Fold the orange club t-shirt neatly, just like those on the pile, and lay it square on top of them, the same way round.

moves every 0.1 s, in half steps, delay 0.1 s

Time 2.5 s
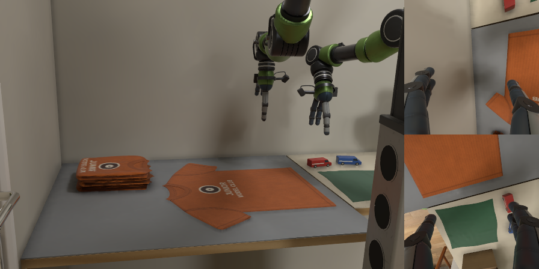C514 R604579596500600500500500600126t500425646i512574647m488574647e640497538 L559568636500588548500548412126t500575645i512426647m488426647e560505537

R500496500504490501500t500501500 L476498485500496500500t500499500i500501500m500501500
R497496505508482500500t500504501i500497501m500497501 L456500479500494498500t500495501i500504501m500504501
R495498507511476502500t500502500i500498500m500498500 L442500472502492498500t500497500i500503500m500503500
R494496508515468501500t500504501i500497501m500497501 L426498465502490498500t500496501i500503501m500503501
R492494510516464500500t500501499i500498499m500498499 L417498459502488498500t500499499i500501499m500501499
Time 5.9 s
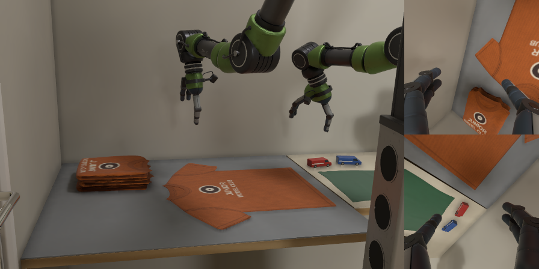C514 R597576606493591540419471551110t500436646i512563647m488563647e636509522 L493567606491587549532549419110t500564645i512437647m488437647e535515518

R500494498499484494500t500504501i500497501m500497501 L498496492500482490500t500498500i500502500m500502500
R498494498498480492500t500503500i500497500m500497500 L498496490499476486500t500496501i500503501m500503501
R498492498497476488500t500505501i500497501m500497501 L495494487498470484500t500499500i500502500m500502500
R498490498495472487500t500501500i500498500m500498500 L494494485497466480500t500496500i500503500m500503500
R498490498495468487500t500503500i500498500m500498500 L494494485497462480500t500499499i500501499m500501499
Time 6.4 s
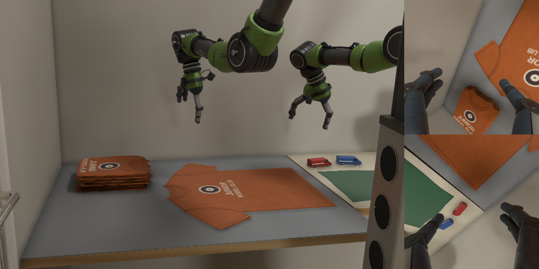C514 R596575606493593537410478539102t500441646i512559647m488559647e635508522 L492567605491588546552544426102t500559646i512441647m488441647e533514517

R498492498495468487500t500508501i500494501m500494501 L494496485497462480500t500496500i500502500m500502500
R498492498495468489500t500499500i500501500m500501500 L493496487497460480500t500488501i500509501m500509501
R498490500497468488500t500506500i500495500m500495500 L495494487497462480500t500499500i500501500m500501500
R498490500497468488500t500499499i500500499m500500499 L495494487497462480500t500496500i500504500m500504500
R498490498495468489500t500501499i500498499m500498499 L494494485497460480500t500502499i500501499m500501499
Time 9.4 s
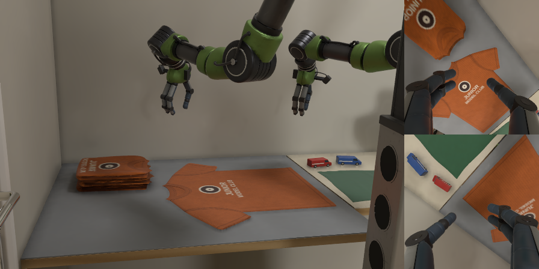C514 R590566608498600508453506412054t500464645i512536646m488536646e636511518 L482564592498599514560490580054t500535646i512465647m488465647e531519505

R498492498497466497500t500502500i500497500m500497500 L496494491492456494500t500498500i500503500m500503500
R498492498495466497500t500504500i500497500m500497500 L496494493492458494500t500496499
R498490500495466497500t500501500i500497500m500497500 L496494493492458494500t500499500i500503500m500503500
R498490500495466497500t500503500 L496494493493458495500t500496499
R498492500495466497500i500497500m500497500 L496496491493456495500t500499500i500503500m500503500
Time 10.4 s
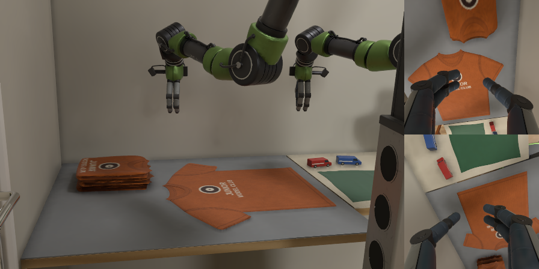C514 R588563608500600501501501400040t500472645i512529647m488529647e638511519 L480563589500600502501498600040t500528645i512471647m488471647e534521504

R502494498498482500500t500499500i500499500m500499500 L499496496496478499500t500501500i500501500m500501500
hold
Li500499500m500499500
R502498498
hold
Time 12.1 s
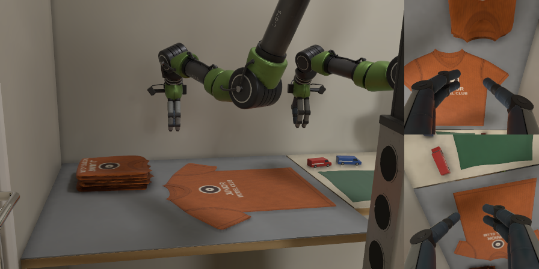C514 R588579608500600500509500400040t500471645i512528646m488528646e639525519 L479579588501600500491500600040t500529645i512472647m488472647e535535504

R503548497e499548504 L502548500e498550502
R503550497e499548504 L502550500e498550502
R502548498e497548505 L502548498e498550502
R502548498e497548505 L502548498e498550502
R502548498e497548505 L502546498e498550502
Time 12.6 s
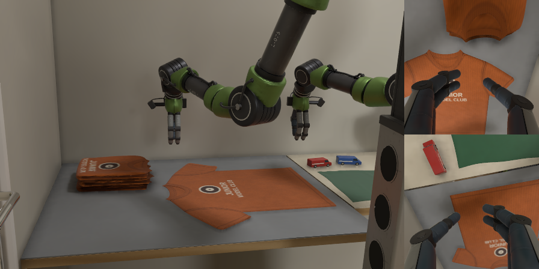C514 R588590608500600500509500400040t500471645i512528646m488528646e639536519 L479590589501600500491500600040t500529645i512472647m488472647e535545504

R502548498e499548504 L502546498e498550502
R502548498e499548504 L502548498e498550502
R502550498e499548504 L502548498e498550502
R502548498e499548504 L502548498e498550502
R503546497e499548504 L502546498e498550502
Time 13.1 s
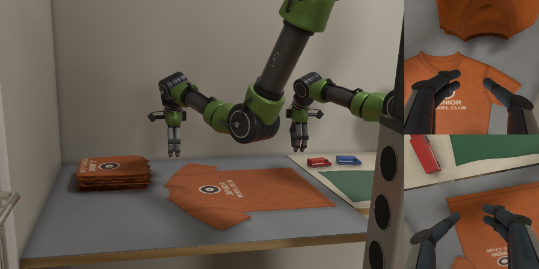C514 R588601608500600500509500400040t500471645i512528646m488528646e639547519 L479601588501600500491500600040t500529645i512472647m488472647e535556504

R503540497e499548504 L502540500e499550504
R503530497e499540504 L502528500e499542504
R502516500e497524505 L504514499e499526504
hold
L502500498
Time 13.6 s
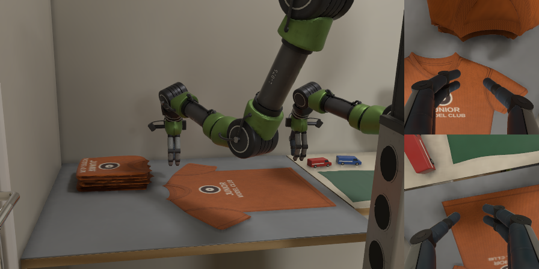C514 R588608608500600500509500400040t500471645i512528646m488528646e639557519 L479608589501600500491500600040t500529645i512472647m488472647e535566505

hold
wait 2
R502504498 L502504498
R502510498t500501500 L503510497
R502518498 L503516497t500496499i500503499m500503499
R503524497500498500500 L503522497500498502500t500501500i500501500m500501500
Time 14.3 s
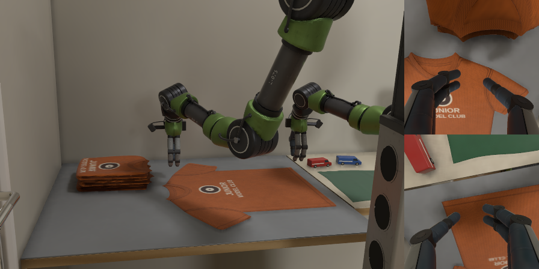C514 R588609608500600500509500400040t500471645i512528646m488528646e639557519 L479609589501600500491500600040t500529645i512472647m488472647e535566505

R503528497 L502528498t500497500i500502500m500502500
R503532497 L502532498t500501501i500499501m500499501
R502536498t500504499i500497499m500497499 L502534500t500497500i500502500m500502500
R502536498t500500501i500500501m500500501 L504536499t500501500i500499500m500499500
R502536500t500500501i500499500m500499500 L504536499500498500500i500499500m500499500
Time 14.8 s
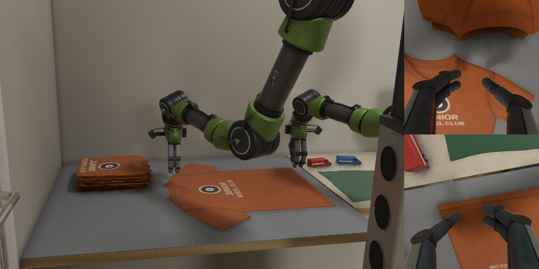C514 R588615608500600500510500400038t500472645i512527646m488527646e639557519 L479615588500600500490500600037t500528645i512473647m488473647e535567504

R502536500500498500500t500500501 L503536497t500501500i500500501m500500501
R502534500 L502532498t500499500i500501500m500501500
R502530498t500500499 L502530498t500499500
R502524498 L502524498
R502516498 L502518498500500502500
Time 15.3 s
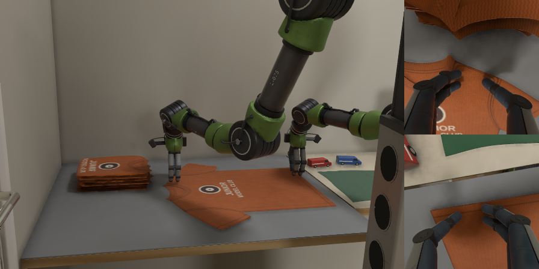C514 R588623609500600499511499401036t500473646i512526646m488526646e639557520 L479623589500600500489500599037t500527645i512474647m488474647e536567504

R502510498
hold
R502508498t500500501i500500501
Rt500501500i500499500m500499500 Lm500499501
Rt500505499i500496499m500496499 Lt500500501
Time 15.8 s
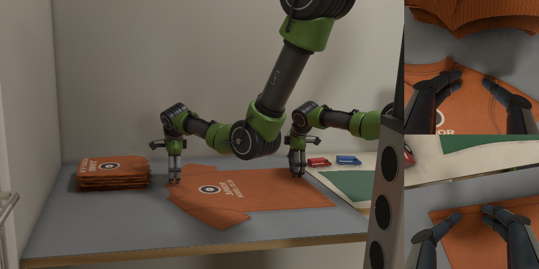C514 R588624609500600500511500401036t500473645i512526646m488526646e638556521 L479624589499600500489500599036t500527645i512474646m488474646e536567504

Li500499501
Rt500507498i500495499m500494499 Lt500498500i500501500m500501500
R503504497t500508498i500494499m500494499 L503506497t500494498i500506499m500506499
Rt500510498i500492499m500492499 Lt500489497i500510498m500510498
Lt500487495i500511497m500511497
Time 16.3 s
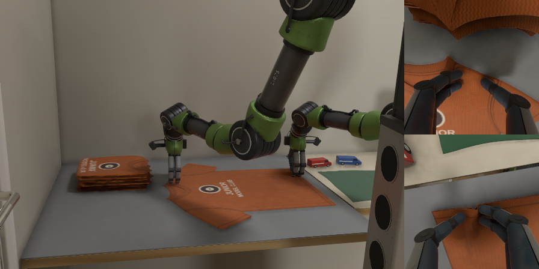C514 R588625608500600500511500401018t500483642i512518644m488518644e638556520 L479624589499600500489500599025t500521644i512479645m488479645e536567504

Rt500503500i500496500 Lt500490497i500508498m500508498
Rt500500501i500498501m500498501 Lt500495499
Rt500497502i500500502m500500502 Lt500500502i500501501m500501501
Ri500501501m500501501 Lt500502502m500500502
R502502498t500496502i500503501m500503501 L502500498t500503502i500499502m500499502
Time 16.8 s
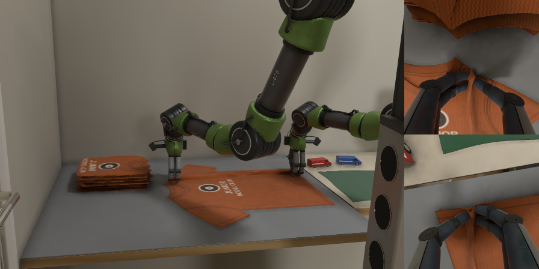C514 R588624608500600500511500401012t500485643i512515645m488515645e638556520 L479625588499600500489500599010t500513643i512486644m488486644e536567503

Rt500496502i500503502 Lt500501501i500500501
Rt500496502i500504502m500504502 Lt500502501i500499501
Lt500500501i500500501m500500501
Rt500501500i500500501m500499500
Rt500505498i500497499m500496499 Lt500498500i500502500m500502500
Rt500510497i500493498m500492498 Lt500494498i500505499m500505499
Rt500512495i500491497m500491497 Lt500493498i500506499m500506499
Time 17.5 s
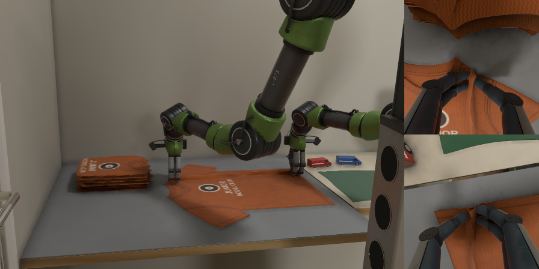C514 R588624608500600500511500401008t500488643i512513645m488513645e638556520 L479624588499600500489500599007t500512643i512488645m488488645e536567504

Rt500512495i500490497m500490497 Lt500493497i500506498m500506498
Ri500492498m500492498 Lt500493498i500506499m500506499
Lt500494498m500505499
Rt500509496i500492497m500492497 Lt500492497i500506498m500506498
Lt500490496i500508497m500508497
Rt500512495i500490496m500490496 Lt500488494i500510496m500510496
Rt500514493i500488495m500488495 Lt500487494i500511496m500511496
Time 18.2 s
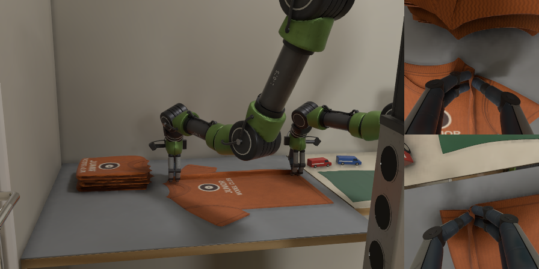C514 R588625608500600499511499401000t500493641i512508644m488508644e638556520 L479625588499600500489500599000t500508643i512491645m488491644e536567503

Rt500515493 Lt500484492i500513494m500513495
Rt500515492i500487494m500487494 Lt500483491i500514494m500514494
Lt500482490i500515493m500515493
Rt500515492m500486494
hold
hold
Rt500516492
hold
hold
Ri500486494
hold
Rt500516491
Rm500485493
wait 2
R503494497 L502494498
R502488498 L502488498
R502478500 L502478500
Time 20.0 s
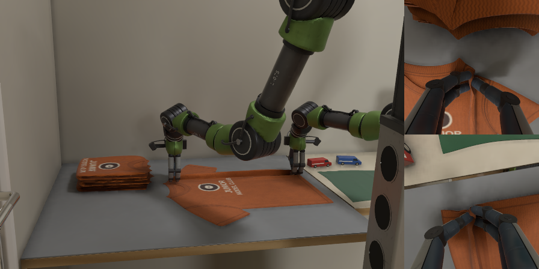C514 R588624608500600499511499401000t500495642i512507644m488508644e638556520 L479624588499600500489500599000t500508642i512492645m488492644e536567503

R502468500 L502466500m500514494
R503460497 L502458500
R502454498 L502452498
R502450498 L502450500
R502450500 L502450500
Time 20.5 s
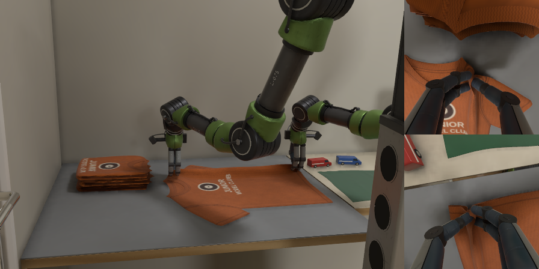C514 R588618608500600500511500401000t500495642i512507644m488508645e639557520 L479618589499600500489500599000t500508642i512492645m488492644e536567503

R502450500 L502450500
R502452500 L502450500
R502454500 L502454500
R502458500 L502458500
R502466500 L502466498
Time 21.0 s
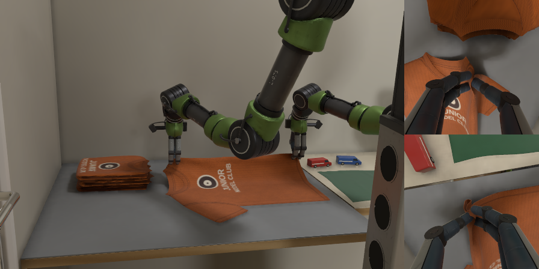C514 R588607609500600500511500401000t500495642i512507644m488508645e639557520 L479607589499600500489500599000t500508642i512492645m488492644e535566505

R502474498 L502474498
R502484498 L500482498
hold
hold
hold
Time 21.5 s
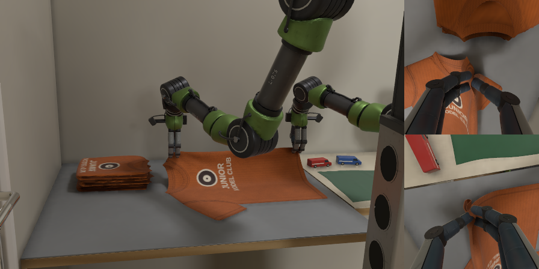C514 R588603609500600499511499401000t500495642i512507644m488508645e638557520 L479603589499600500489500599000t500508642i512492645m488493644e534566505

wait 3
R502490500 L502490500
R502480502502500502500 L502480502502500500500
R501466504 L501466504
R501458506504500501500 L501456506504500501500
R500448508 L500446508
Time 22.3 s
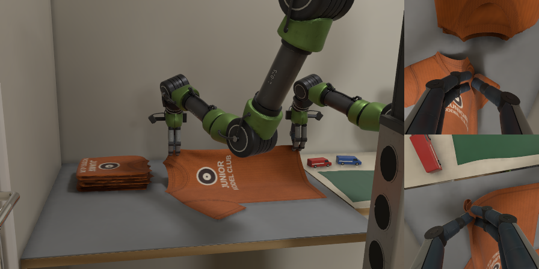C514 R588601609500600500511500401000t500495642i512507644m488508645e638556520 L479601589500600500489500599000t500508642i512492645m488492644e534566506

R500442510504500501500 L500440510504500501500
R501438512504500501500 L499438513504498501500
R499436515506500501500 L499436515506500501500
R499438515 L499436515506500501500
R499436515506500501500 L499436515506500501500
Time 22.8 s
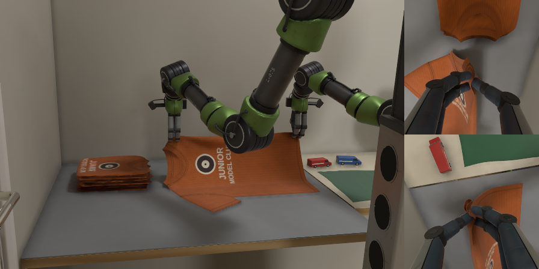C514 R587589612499600503511503401000t500495642i512507644m488508645e637554523 L479589592499600503489496599000t500508642i512492645m488493644e532564509

R499438515506500501500 L500438516506500501500
R500440516506500501500 L498438517506500501500
R498440519506500501500 L498438519506500501500
R498440519507500503500 L498440519506500501500
R498442519507500503500 L499440521507500503500
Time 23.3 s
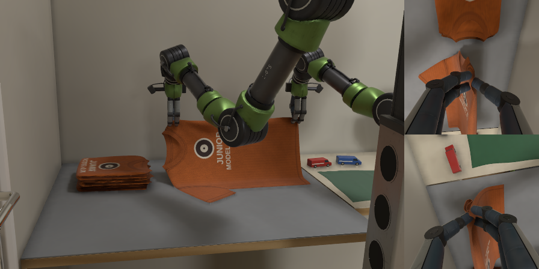C514 R587575617499600508511508401000t500495642i512507644m488508645e634550527 L478575597498600509489491599000t500508642i512492645m488493644e528560514

R498442519507500503500 L499442521507500503500
R499442521506500501500 L499440521507500503500
R497442523508500500500 L497442521508500500500
R498442525509500502500 L497442523508500500500
R498444525509500502500 L496444526509500502500
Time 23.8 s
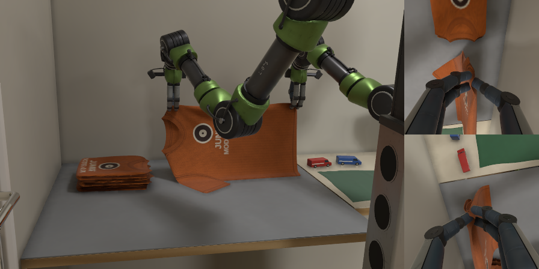C514 R586564621498599513511513401000t500495642i512507644m488508645e633546530 L477564601497599513489487599000t500508642i512492645m488493644e525556518

R498444525509500502500 L496444528509500502500
R498444527509500502500 L496444528509500502500
R496444530509500502500 L496442530509500502500
R496446530509500502500 L496444530509500502500
R497446531511500502500 L497444531511500502500
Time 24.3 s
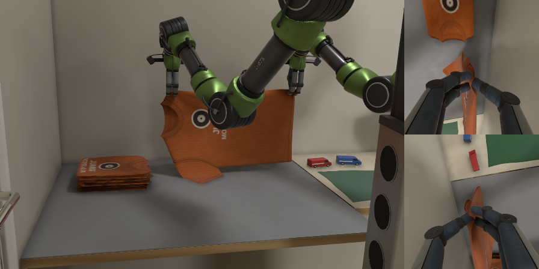C514 R584551628496598519511520403000t500495642i512507644m488508645e630539536 L476551608496598520489480597000t500508642i512492645m488493644e522550525

R497446531511500502500 L497446531511500502500
R497446533511500502500 L495446534511500502500
R495446534511500502500 L496446536511500502500
R496448536511500502500 L496448536511500502500
R494448536511500502500 L496448538511500502500
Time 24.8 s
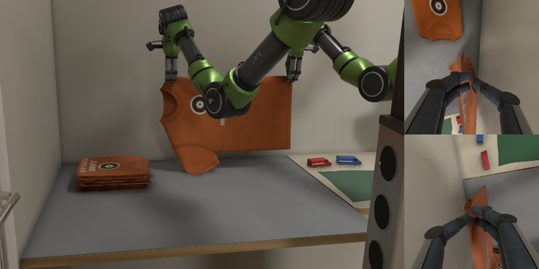C514 R583541636496596526510527404000t500495642i512507644m488508645e628533540 L474540616495596527490473596000t500508642i512492645m488493644e519544530

R496448538511500504500 L494448538511500504500
R496448536511500504500 L494448538511500504500
R496454536511500504500 L496452536511500502500
R497458531509500502500 L497458531511500502500
R498466525509500502500 L496466526
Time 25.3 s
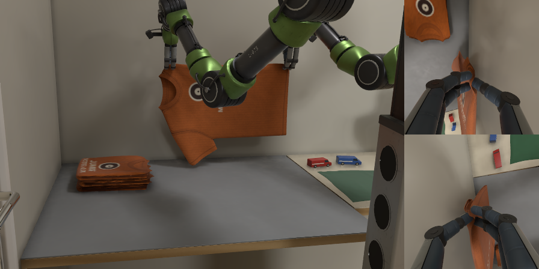C514 R581530645494594533510534406000t500495642i512507644m488508645e627525545 L473530625494594534490466593000t500508642i512492644m488493644e517538535

R498474519 L498474519507500503500
R500484510504500501500 L501482512
hold
R504496499 L502496500
hold
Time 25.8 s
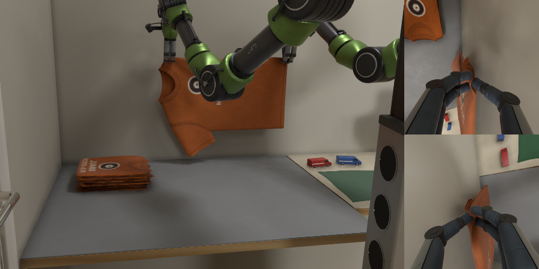C514 R581527648493593536510537408000t500495642i512507644m488508645e626522546 L472526629493593537491462592000t500508642i512492644m488493644e516536537

hold
hold
hold
hold
hold
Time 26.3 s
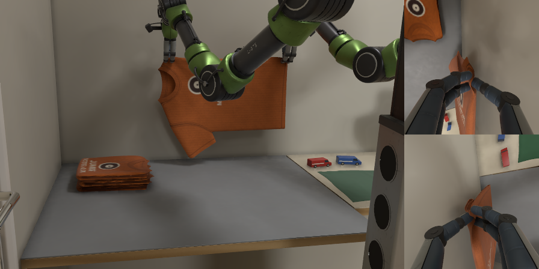C514 R581526648493593537510537408000t500495642i512507644m488508645e626522546 L472526629493593537491462592000t500508642i512492644m488493644e516536536

hold
hold
hold
hold
hold
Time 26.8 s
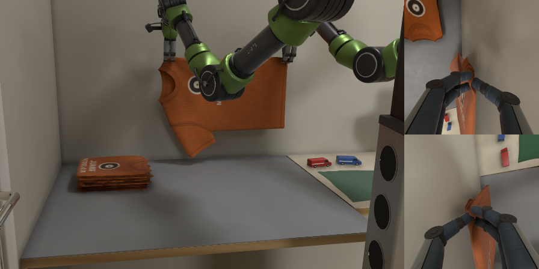C514 R581526648493593537510537408000t500495642i512507644m488508645e626522546 L472526629493593537491462592000t500508642i512492644m488493644e516536536

hold
hold
hold
hold
hold
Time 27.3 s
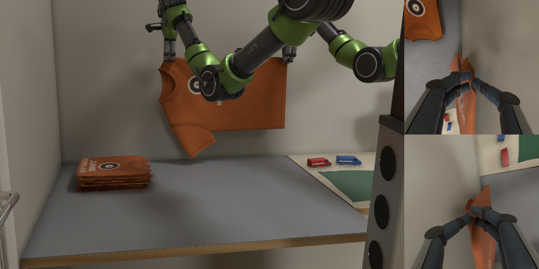C514 R581526648493593537510537408000t500495642i512507644m488508645e626522546 L472526629493593537491462592000t500508642i512492644m488493644e516536536

hold
R503506497 L503504497
R503514495 L503514495
R503526493 L505526493
R504534489 L504532489
R506540482 L504538483
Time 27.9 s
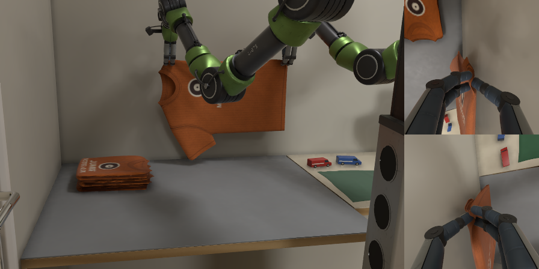C514 R581530648493593536510537408000t500495642i512507644m488508645e627525545 L472530628493593537491462592000t500508642i512492644m488493644e517538535

R508542473502500500500 L506542474
R508542463 L508540463502500500500
R509542457502500502500 L511540457
R510540455502500502500 L510538455504500499500
R510540455 L510538455
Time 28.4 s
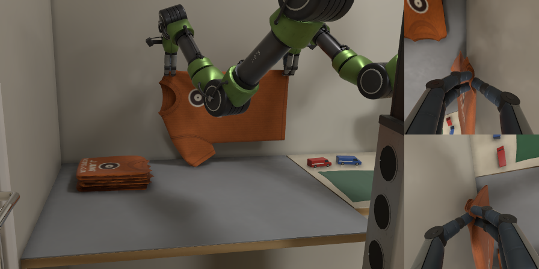C514 R582539642493592538510538408000t500495642i512507644m488508645e628533540 L473539622493592538491462592000t500508642i512492644m488493644e519545530

R510538455504500499500 L510538455502500502500
R510538455 L510538455502500502500
R512536454504500501500 L510536455504500501500
R512536454 L510536455
R512536452502500502500 L510536453
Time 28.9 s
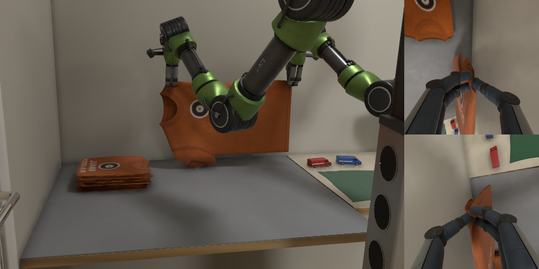C514 R584548632493591540510541409000t500495642i512507644m488508644e632546530 L475548612492591540491459591000t500508642i512492644m488493644e524555519

R510536453504500501500 L510536453502500502500
R510536453 L510534453504500501500
R510536453 L510534453
R510536455502500500500 L510534455504500501500
R510536455504500499500 L512536454
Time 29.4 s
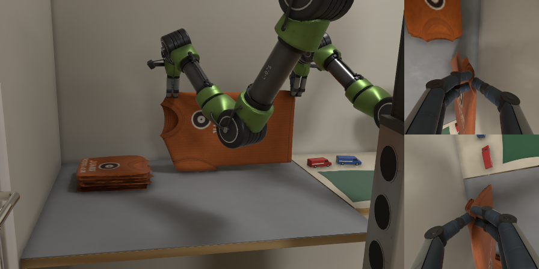C514 R585556622492590542510543410000t500495642i512507644m488508644e636555521 L477556603492590543491457590000t500508642i512492644m488493644e529563509

R510538455504500501500 L510538455504500499500
R510538455 L510538455
R512538454502500502500 L510538455504500499500
R510538455 L510536455502500502500
R510538455504500499500 L510536455502500502500
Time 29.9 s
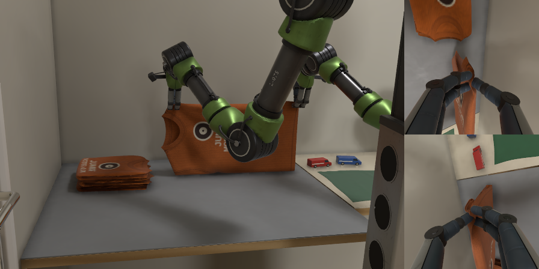C514 R587564614492589544509545411000t500495642i512507644m488508644e640561514 L478564595492589545491455589000t500508642i512492644m488493644e534567501

R510538455 L510536455502500502500
R511538457504502501500 L511538457
R511536457 L508538455504500501500
R510538455502500502500 L509538457
R510538455502500502500 L510538455
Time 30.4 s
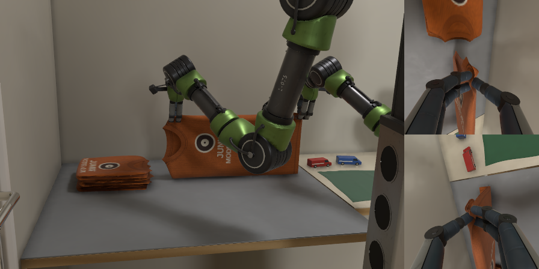C514 R589573604492588546509547412000t500495642i512507644m488508644e646567502 L480573585491588547491452588000t500508642i512492644m488493644e542572490

R510538455504500501500 L510536455502500500500
R511538457 L510536455504500501500
R511538457 L511536457
R511538457502500502500 L510538455
R510538455504500501500 L509538457504498501500
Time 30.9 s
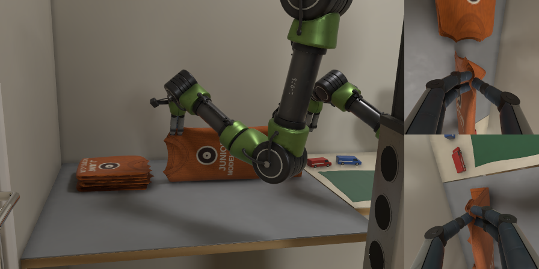C514 R591581595491587548509549413000t500495642i512507644m488508644e652571493 L482581575491587549492451587000t500508642i512492644m488493644e550574482

R508538455 L508538455
R508538455504500501500 L510538455504500501500
R511538457 L510538455
R510540455504500499500 L511538457504500501500
R511538457504500499500 L509538457
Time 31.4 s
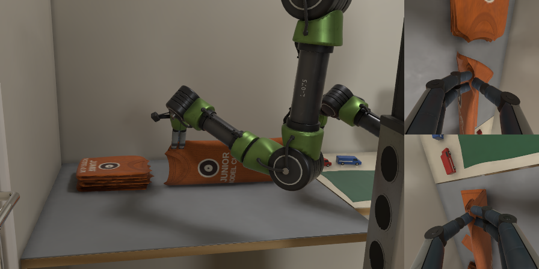C514 R592589587491586551508551415000t500495642i512507644m488508644e658573486 L483589567490586551492448585000t500508642i512492644m488493644e556575476

R510538455504500501500 L511538457504500501500
R510538455 L510538455
R510540455504500501500 L510536455504500501500
R509538457504500501500 L508536455
R509538457504500501500 L508538455504500501500
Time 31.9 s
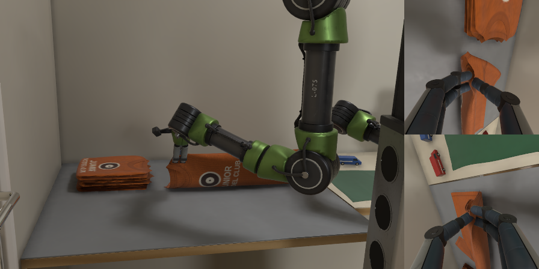C514 R594598577491584554508554416000t500495642i512507644m488508644e666575477 L485598557490584553492446584000t500508642i512492644m488493644e566575470

R511538457504500501500 L509538457504500501500
R510538455 L510538455
R510538455504500501500 L510536455504500501500
R510538455504500501500 L510538455504500501500
R510538455504500501500 L510538455504500501500
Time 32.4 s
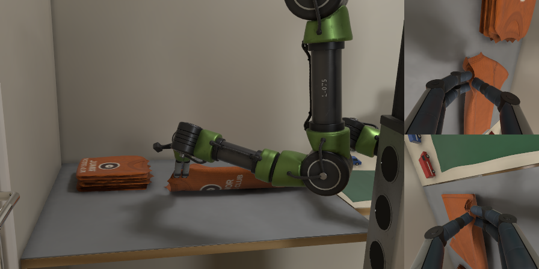C514 R595606568490582556508557418000t500495642i512507644m488508644e673575472 L487606548489582556492443582000t500508642i512492644m488493644e573574468

R510540455504500501500 L510538455506500501500
R510538455506500501500 L508538455506500501500
R510538455506500501500 L508538455506500501500
R510538455506500501500 L510538455504500501500
R510538455 L510534455
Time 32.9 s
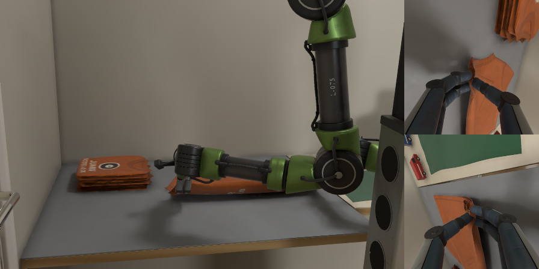C514 R597614559490580559508560420000t500495642i512507644m488508644e678575469 L488614540489580559493440579000t500508642i512492644m488493644e578573468

R510534455502500502500 L510534455
R509530457 L509530457
R507526459 L507526459
R507520466 L507518466502500500500
R506514474 L506514474
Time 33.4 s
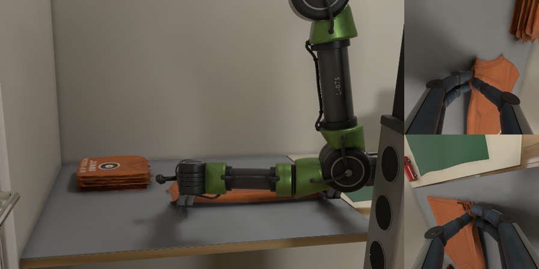C514 R599621550489579560507561421000t500495642i512507644m488508644e684574468 L490621530489579560493439579000t500508642i512492644m488493644e581573471

R505508485 L505508485500500500500
hold
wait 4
R500500498 L500500498
L498500498
hold
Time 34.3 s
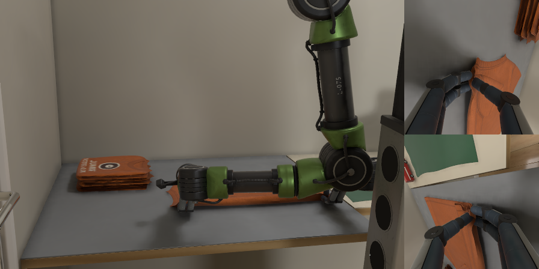C514 R599622548489579560507561421000t500495642i512507644m488508644e685574468 L490622528489579560493439579000t500508642i512492644m488493644e582572471

R500500500
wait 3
R500498498t500512494i500490496m500489495 Lt500485493i500512495m500511495
Rt500511495i500491496m500490496 L502498498t500487494i500511496m500510496
R501496496t500507498i500494498m500493498 Lt500491496i500507497m500507497
R501496496t500497501i500502500m500501500 L503496495t500501500i500499500m500498500
R503496493t500490503i500507502m500506501 L503496493t500508503i500493502m500493502
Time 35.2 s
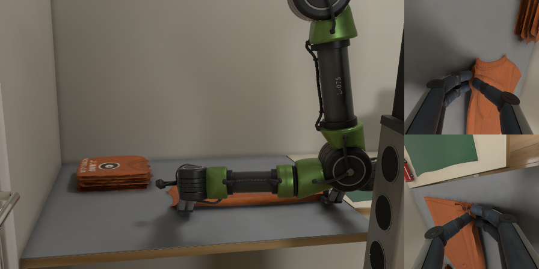C514 R599622548489579560507561421000t500494642i512507645m488508645e685574468 L490622528489579560493439579000t500508643i512492645m488493645e582573471

R503496493t500489503i500508502m500507502 L503494493t500510503i500491502m500491502
R503496493t500489502i500509501m500509501 L501494494t500511502i500491501m500491501
R503496493t500494501m500506501 L501496494t500506501m500495501
R503496493t500494500i500506500m500506500 L502496491t500505500i500495500m500495500
R502494491 L502496491t500504500i500496500m500496500
